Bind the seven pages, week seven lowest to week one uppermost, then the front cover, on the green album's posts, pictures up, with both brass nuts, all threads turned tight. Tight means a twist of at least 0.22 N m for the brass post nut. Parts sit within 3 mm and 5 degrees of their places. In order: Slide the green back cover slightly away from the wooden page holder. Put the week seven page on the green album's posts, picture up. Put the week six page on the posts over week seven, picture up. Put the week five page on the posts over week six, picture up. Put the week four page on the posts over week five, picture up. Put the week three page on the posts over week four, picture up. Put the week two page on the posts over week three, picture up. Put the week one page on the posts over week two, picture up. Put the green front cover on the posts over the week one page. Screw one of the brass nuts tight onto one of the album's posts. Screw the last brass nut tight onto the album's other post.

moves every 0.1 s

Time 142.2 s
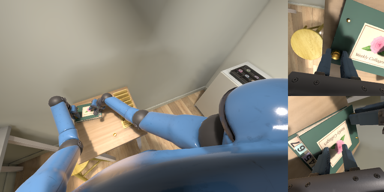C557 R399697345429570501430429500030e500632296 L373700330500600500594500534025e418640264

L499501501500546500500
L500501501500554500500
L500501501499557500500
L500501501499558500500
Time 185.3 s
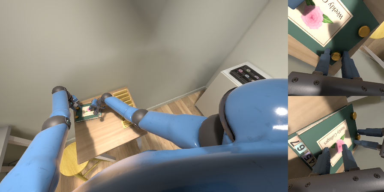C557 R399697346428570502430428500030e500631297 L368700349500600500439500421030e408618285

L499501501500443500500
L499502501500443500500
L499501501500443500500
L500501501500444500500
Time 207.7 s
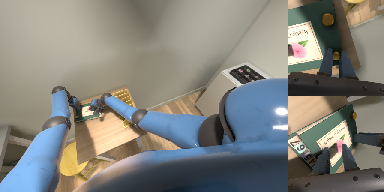C557 R399697346428570502430428500030e500631297 L368700349500600500404500527019e408619284

L500501501499554500500
L500501501499541500500
L500501501499528500500
L500501501499522500500
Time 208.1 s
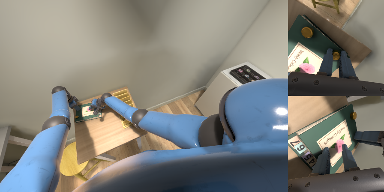C557 R399697346428570502430428500030e500631297 L368700349500600500433500574019e408618284

L500501501499520500500
L500501501499520500500
L500501501499520500500
L500501501499520500500
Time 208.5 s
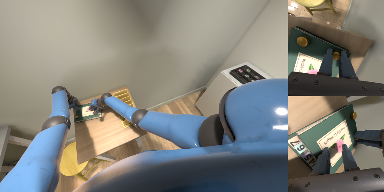C557 R399697346428570502430428500030e500631297 L368700349500600500457500590019e408618285

L500501501499519500500
L500501501499519500500
L500501501499520500500
L500501501499520500500
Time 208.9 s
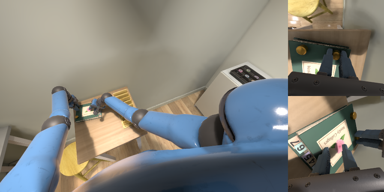C557 R399697346428570502430428500030e500631297 L368700350500600500480500598019e408618285

L500501501499520500500
L500501500499520500500
L500501500499520500500
L500501500499520500500
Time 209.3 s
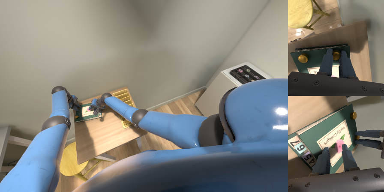C557 R399697346428570502430428500030e500631297 L368700349500600500512500599019e408618284

L500501501499520500500
R499501501500500500500 L499501501500500500500
hold
hold
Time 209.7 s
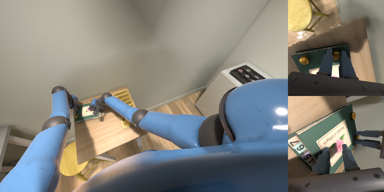C557 R399697346428570502430428500031e500632297 L369700349500600500516500599020e408618284

hold
hold
R500504501 L500501501500501500500
R501508499499500499500 L500501501500514500500
R502512498 L500501501500528500500
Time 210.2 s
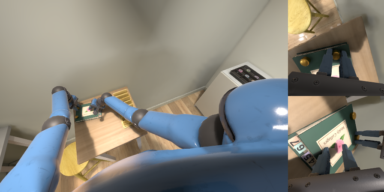C557 R399697346429570501430429501031e500631297 L369700349500600500527500596021e408618284

R503512498 L500501501500536500500
L499501501500535500500
L499501501500522500500
L499501501500509500500
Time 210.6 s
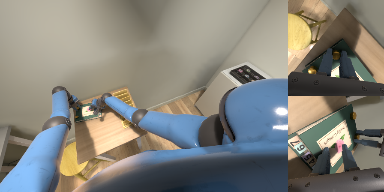C557 R399697346428570501430428501030e500631297 L369701349500600500561500579020e408619284

hold
hold
L499501501500502499521
hold
hold
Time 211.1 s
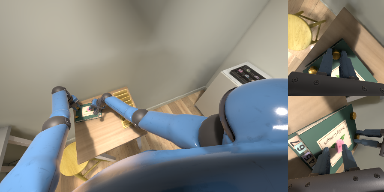C557 R399697346428569501431428501030e500631297 L369700349500600500562500579020e408618284

L499501501500501500500
hold
hold
R502510498 L499500502
R502509498 L499498502
